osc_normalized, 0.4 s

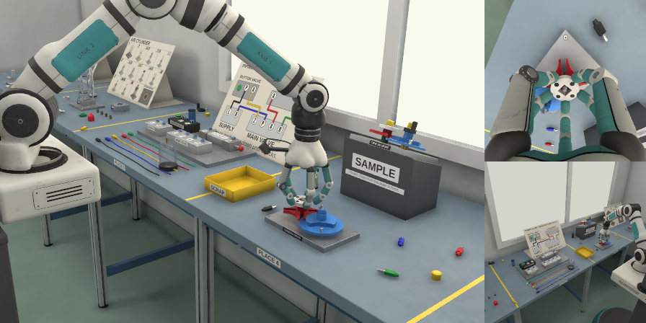R 604 -265 72, -1 1 -100, 98 -20 -1, 44, tips 0 -31 146, 29 -9 146, 17 24 146, -17 24 146, -29 -10 146. Base. Camera -235 -1110 590, 57 74 -34, 79 -61 1

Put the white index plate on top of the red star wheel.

[-0.002, -0.002, -0.045, 0.000, 0.000, 0.000, 0.63, 0.000, 0.000, 0.000, 0.000, 0.000, 0.000, 0.000, 0.000, 0.000, 0.000, 0.000, 0.000, 0.000, 0.000, 0.000, 0.000, 0.000, 0.000]
